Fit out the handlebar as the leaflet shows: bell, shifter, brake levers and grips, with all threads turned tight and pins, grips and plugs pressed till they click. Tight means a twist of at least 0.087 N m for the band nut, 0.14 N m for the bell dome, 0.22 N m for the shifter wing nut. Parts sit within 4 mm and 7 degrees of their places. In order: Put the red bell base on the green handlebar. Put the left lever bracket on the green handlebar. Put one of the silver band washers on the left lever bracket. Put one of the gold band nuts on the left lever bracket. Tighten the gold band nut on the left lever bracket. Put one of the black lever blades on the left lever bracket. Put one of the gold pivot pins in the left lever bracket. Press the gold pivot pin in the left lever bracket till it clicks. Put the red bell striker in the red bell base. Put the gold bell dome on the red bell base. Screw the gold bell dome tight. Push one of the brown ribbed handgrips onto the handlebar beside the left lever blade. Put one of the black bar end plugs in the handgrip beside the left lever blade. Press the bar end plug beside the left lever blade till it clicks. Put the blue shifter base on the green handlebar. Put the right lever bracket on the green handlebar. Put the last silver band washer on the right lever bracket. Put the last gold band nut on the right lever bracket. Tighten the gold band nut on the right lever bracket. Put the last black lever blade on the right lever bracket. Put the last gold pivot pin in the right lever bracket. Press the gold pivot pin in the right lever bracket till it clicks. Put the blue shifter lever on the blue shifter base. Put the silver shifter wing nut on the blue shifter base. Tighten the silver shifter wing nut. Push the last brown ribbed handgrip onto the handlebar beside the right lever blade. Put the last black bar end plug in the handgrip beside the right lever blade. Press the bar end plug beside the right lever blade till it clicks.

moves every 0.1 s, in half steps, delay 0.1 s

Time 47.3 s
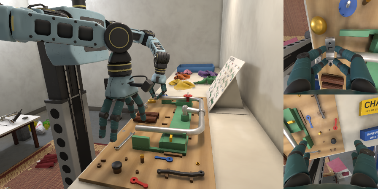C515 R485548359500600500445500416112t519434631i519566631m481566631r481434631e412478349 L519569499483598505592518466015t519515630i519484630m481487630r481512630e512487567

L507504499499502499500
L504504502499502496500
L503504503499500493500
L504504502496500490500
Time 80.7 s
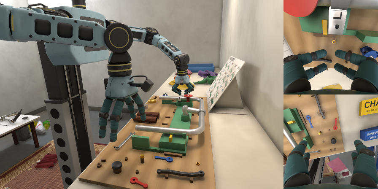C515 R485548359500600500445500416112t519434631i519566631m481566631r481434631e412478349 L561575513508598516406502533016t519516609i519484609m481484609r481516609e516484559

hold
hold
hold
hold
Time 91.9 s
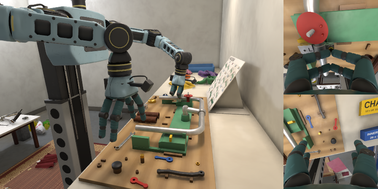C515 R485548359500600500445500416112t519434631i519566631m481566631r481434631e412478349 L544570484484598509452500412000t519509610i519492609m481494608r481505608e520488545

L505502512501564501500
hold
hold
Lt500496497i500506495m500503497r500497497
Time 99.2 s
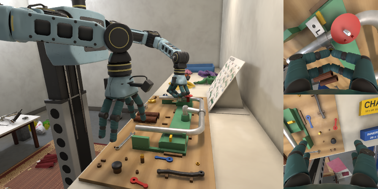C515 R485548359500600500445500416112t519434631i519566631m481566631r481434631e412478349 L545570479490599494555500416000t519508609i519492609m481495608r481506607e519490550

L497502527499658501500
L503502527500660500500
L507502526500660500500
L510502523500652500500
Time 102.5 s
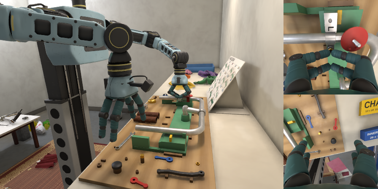C515 R485548359500600500445500416112t519434631i519566631m481566631r481434631e412478349 L547570477496599489593500464000t519508610i519492610m481493609r481507609e518490550

L493502507499542501500t500496496i500506495m500505496r500495496
L490502509499574501500t500495495i500507493m500507494r500493494
L485502513500608500500
L486502518499634499500t500494496i500508494e510494475
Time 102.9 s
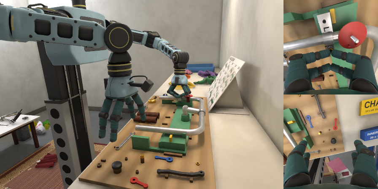C515 R485548359500600500445500416112t519434631i519566631m481566631r481434631e412478349 L546570478492599490581501442000t519508609i519492609m481494608r481506608e519490550

L488502522499650499500e510490475
L490502525500656500500e508492476
L495502527500658500500e508490476
L500502527500658500500e508490476
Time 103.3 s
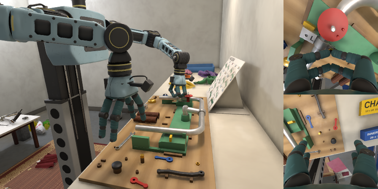C515 R485548359500600500445500416112t519434631i519566631m481566631r481434631e412478349 L544570481488599499515500401000t519508609i519492609m481494608r481506608e519489549

L507502526499660501500e508490476
L510502523500652500500e508490476
L509502516501612501500
hold
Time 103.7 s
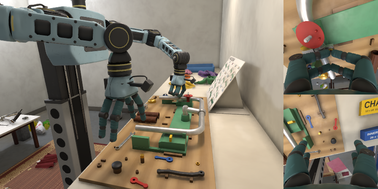C515 R485548359500600500445500416112t519434631i519566631m481566631r481434631e412478349 L546570485491599508436500423000t519508609i519492609m481494608r481506608e520488547

hold
hold
hold
hold
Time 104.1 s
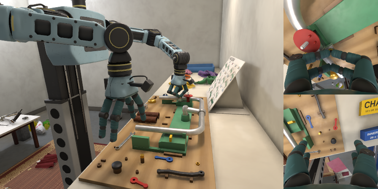C515 R485548359500600500445500416112t519434631i519566631m481566631r481434631e412478349 L546570485492599510423500437000t519508609i519492609m481494608r481506608e520487546

Lt500496497i500507496m500505497r500495497
L497502503499492499500t500499499i500502499m500502499r500498499
L493502498499460499500t500501500i500499500m500499500r500501500
L490502492499422499500t500503500i500496500m500497500r500503500
L489502488499386499500t500503500
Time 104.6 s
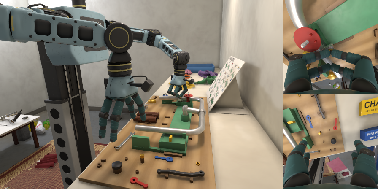C515 R485548359500600500445500416112t519434631i519566631m481566631r481434631e412478349 L546570485492599509430501429001t519509609i519491609m481493608r481507608e520487547

L491504484499364496500i500498500m500497499r500503499
L492502480499350493500m500497500r500503500
L497502479499344493500r500502501
L502502479497342497500m500498501
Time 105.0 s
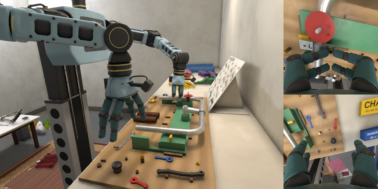C515 R485548359500600500445500416112t519434631i519566631m481566631r481434631e412478349 L544571482491600501495501400007t519511609i519488609m481490608r481510608e520489548

L509500481496342501500r500501501e499506499
L514502482496340504500e500504494
L516500488494348505500
L512500492494388505500
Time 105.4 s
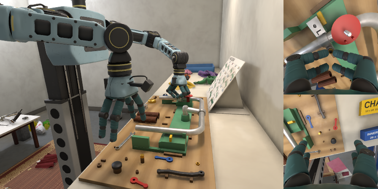C515 R485548359500600500445500416112t519434631i519566631m481566631r481434631e412478349 L546571478494600493573500432007t519511609i519488609m481489609r481511609e519490550

hold
hold
hold
L500502503500498500500
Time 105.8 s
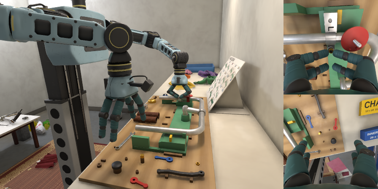C515 R485548359500600500445500416112t519434631i519566631m481566631r481434631e412478349 L547570477495599488593500464007t519511609i519488609m481489609r481511609e518491551

hold
Lt500495500i500505500m500505500r500495500
hold
L500502503500502500500t500495500i500505500r500495500
L497502503500506500500t500499500i500501500r500498500
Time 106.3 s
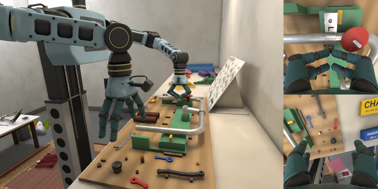C515 R485548359500600500445500416112t519434631i519566631m481566631r481434631e412478349 L547570477495599488593500464001t519508609i519491609m481492609r481508609e518491551

L497502503500514500500t500498498i500503497m500502498r500498498
L493504507500542500500t500496496i500507495m500505496r500495496
L490502509500574500500t500495495i500508493m500507494r500493494
L485502513500608500500m500506496r500494495
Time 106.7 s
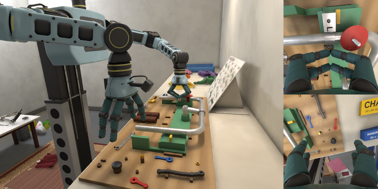C515 R485548359500600500445500416112t519434631i519566631m481566631r481434631e412478349 L547570477495599489590500457000t519508609i519491609m481493608r481506608e518491550

L486502518500634500500t500494496i500509494m500506496
L488502522499648501500
L490502525499656501500
L495502527499658501500
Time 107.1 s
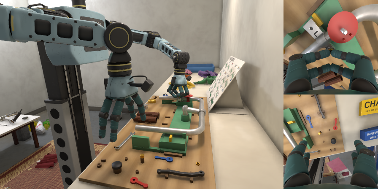C515 R485548359500600500445500416112t519434631i519566631m481566631r481434631e412478349 L545570479489599495545500411000t519508609i519491609m481494607r481505608e519490549

L500502527499660501500e508490476
L507504526500660500500e508488476
L510504523500652500500e510486475
L509504516500610500500
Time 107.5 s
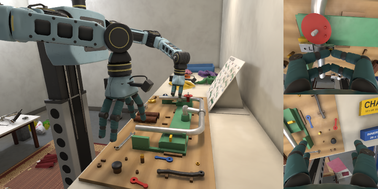C515 R485548359500600500445500416112t519434631i519566631m481566631r481434631e412478349 L545570484489599505461500408000t519508609i519491609m481494607r481505608e520489547

L507502510500564500500
L503502506
hold
hold
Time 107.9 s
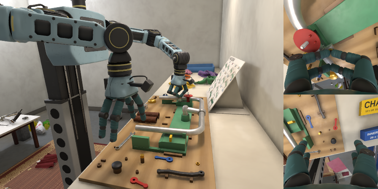C515 R485548359500600500445500416112t519434631i519566631m481566631r481434631e412478349 L546571485492599510423500436000t519508609i519491609m481494607r481505608e520488547

hold
L499502501500498500500t500496497i500507495m500504497r500496497
L497502503500490500500t500498499i500502499m500501499r500499499
L493502498500460500500t500501500i500499500m500499500r500501500
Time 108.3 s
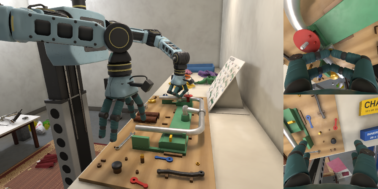C515 R485548359500600500445500416112t519434631i519566631m481566631r481434631e412478349 L546571485493599510422500437000t519508609i519491609m481494607r481505608e520488547

L492502494500424500500t500504500i500496500m500497500r500503500
L489504488499388496500m500497500r500503500
L489504483499362493500
L492502480499350493500i500499500m500498500r500503500
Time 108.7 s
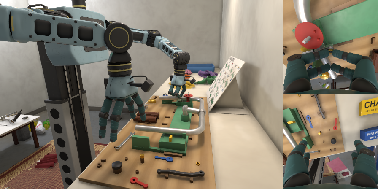C515 R485548359500600500445500416112t519434631i519566631m481566631r481434631e412478349 L545571484490599507447501415006t519511609i519489609m481491608r481508608e520489547

L497502479497344494500m500498501r500502501
L502502479497342497500i500501500r500502501e499504499
L508502479496340498500
L514500482494340503500m500499501
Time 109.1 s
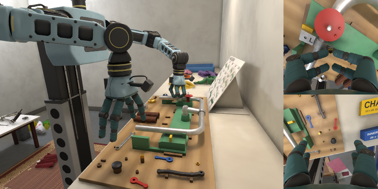C515 R485548359500600500445500416112t519434631i519566631m481566631r481434631e412478349 L545571480492600498527501404008t519512609i519488609m481489608r481511609e519490549

L515500487494348505500
L513500494494388505500
hold
hold
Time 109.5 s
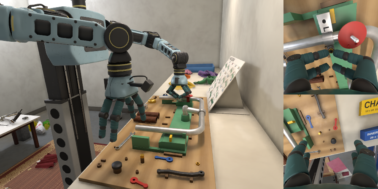C515 R485548359500600500445500416112t519434631i519566631m481566631r481434631e412478349 L547571477495599490589500454007t519512609i519489609m481489609r481511609e518491550

hold
hold
hold
Lt500495500i500505500m500505500r500495500
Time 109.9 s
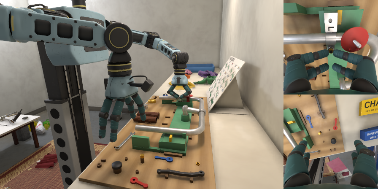C515 R485548359500600500445500416112t519434631i519566631m481566631r481434631e412478349 L547571477496599489593500464007t519512609i519489609m481489609r481511609e518491551

L497502503500502500500
L497502503500506500500t500495500i500505500m500505500r500495500
L497502503500514500500t500499499i500501499m500501499r500499499
L494502505500542500500t500497498i500504497m500503498r500498498
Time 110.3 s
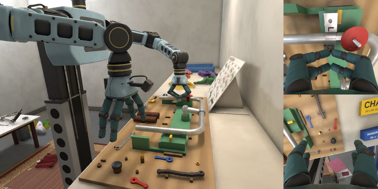C515 R485548359500600500445500416112t519434631i519566631m481566631r481434631e412478349 L547571477496599489593500463000t519508610i519492610m481493609r481507609e518491551

L490502509500574500500t500496496i500506495m500504496r500496496
L485502513500608500500i500507495m500505496r500495496
L485502516499634501500t500495496i500508494m500505496r500494496
L486502521499648501500m500506496
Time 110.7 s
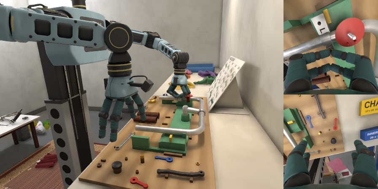C515 R485548359500600500445500416112t519434631i519566631m481566631r481434631e412478349 L546571478492599492570500429000t519508609i519492609m481494608r481506607e518491550

L492502524499656501500t500494496i500509494r500494496e508490476
L496502525500658500500e511486471
L500502527500660500500
L505502526500660500500
